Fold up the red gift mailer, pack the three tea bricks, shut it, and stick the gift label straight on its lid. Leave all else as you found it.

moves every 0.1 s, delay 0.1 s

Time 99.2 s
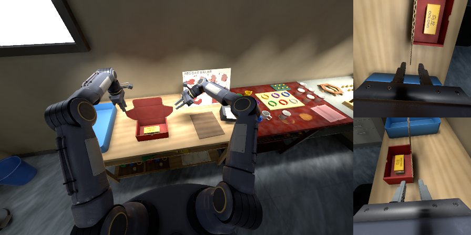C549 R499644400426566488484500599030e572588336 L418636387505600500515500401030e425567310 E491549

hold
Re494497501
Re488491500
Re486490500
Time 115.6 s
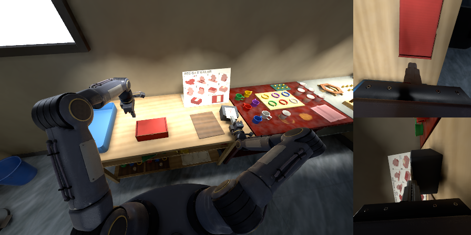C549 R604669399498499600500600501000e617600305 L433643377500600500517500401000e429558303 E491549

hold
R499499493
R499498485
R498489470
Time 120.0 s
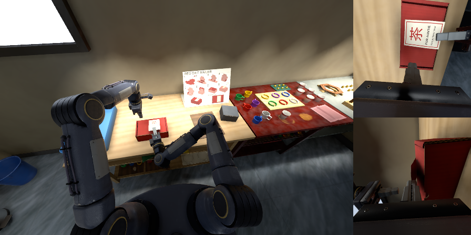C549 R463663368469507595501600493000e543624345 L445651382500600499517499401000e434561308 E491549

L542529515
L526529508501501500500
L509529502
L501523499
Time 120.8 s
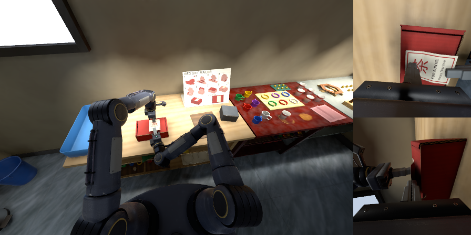C549 R463664369469510594502599490000e544624345 L460668388500600500516500401000e445574319 E491549

R502498497 L500506499
R506499490
R514499483
R529497487
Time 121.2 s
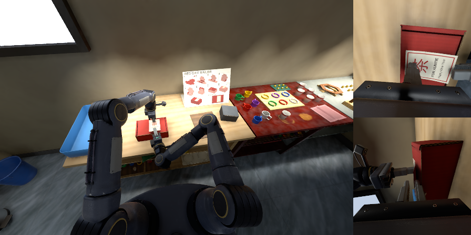C549 R465664366468510594502599490013e544624345 L460668388500600500516500401000e445574319 E491549

R542494497499501500517
R544487507493501499500
R540482514486500497537 L500505499
R534476519480500496500 L500500499
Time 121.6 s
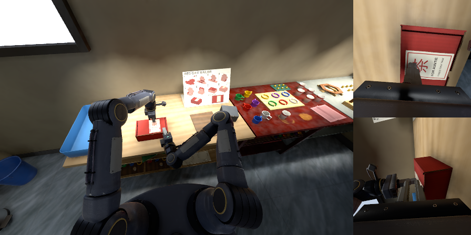C549 R484659367469521593504598479013e565613344 L460668388500600500516500401000e444575319 E491549

R532471521475500495500e560441472 L500494499
R527471517475500495500e550444467 L502492489
R522475512479500497500e533450468 L505494472
R513482507486500498500e517467478 L504502469
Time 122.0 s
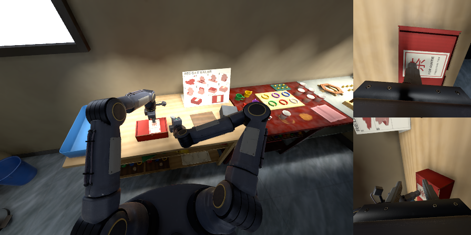C549 R495648374472550581509586450050e583593333 L460667384500600500516500401000e444572317 E491549

R505491503493500499500 L502509482
L500512496
L499507500
L499503500
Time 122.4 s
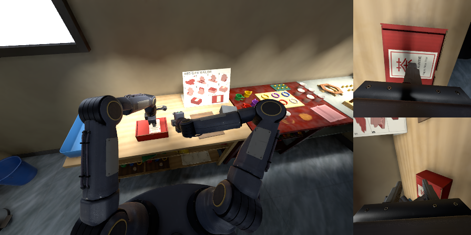C549 R498645376472558576510581442050e587585328 L462669378500600500516500401000e444568315 E491549

L499495500
L501492490
L504494472
L505501469
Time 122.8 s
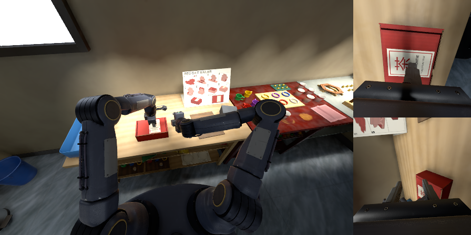C549 R498646375472558576510581442050e587585328 L462667374500600500516500401000e443566313 E491549

L502509484
L500512496
L499508500
L499501500
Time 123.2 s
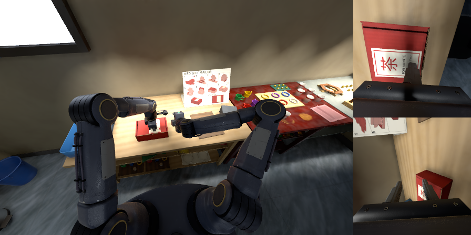C549 R498645376472558576510581442050e587585328 L463669369500600500516500401000e443562310 E491549

L499491500
L491480499500500500520
L478472498e490487487
L465468497500500500536
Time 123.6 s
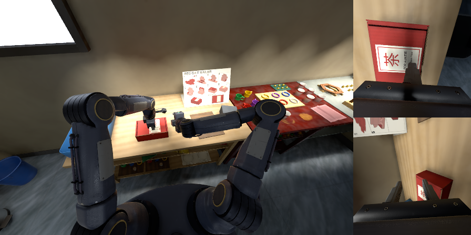C549 R498645375472558576510581442050e587585328 L460664369500600500516500401000e442560308 E491549

L456464497
L453462498500500500540
L454463498500500500534
L459466498
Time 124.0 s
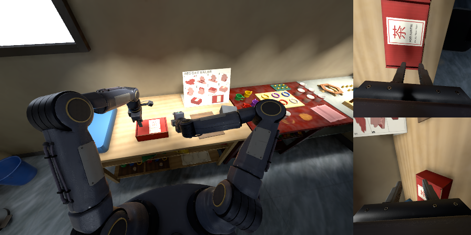C549 R498645375472558576510581442050e588585328 L442648368500600500516500401038e433554300 E491549

L471476497
L484486498
L494495499
L499499500
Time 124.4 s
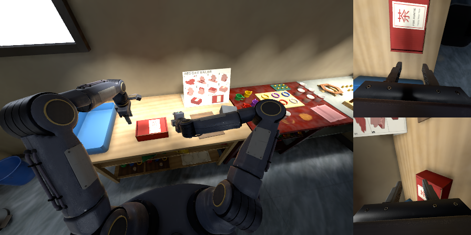C549 R498645375472558576510581442050e588585328 L431639367500600500516500401050e427551295 E491549

hold
L500499499
hold
hold
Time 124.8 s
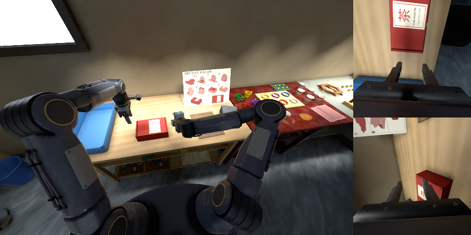C549 R498645375472558576510581442050e588585328 L430639368500600500516500401050e427551295 E491549

hold
hold
hold
hold
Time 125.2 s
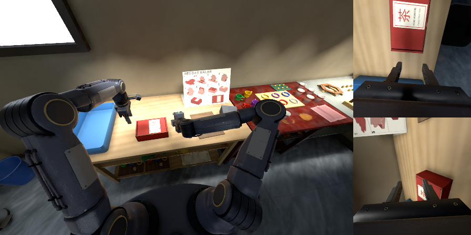C549 R498645375472558576510581442050e588585328 L431639368500600500516500401050e427551295 E491549

hold
hold
hold
hold
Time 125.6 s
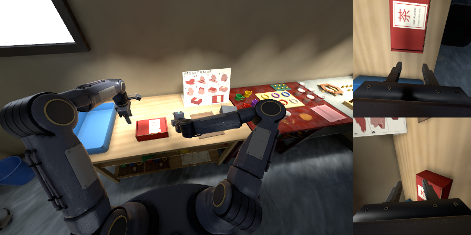C549 R498645375472558576510581442050e588585328 L431639368500600500516500401050e427551295 E491549

hold
hold
hold
hold
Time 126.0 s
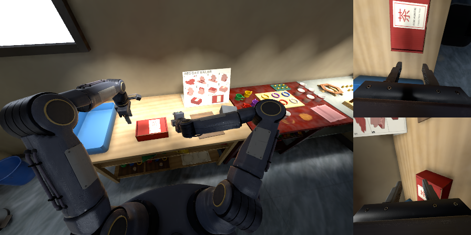C549 R498645375472558576510581442050e588585328 L431639368500600500516500401050e427551295 E491549

done
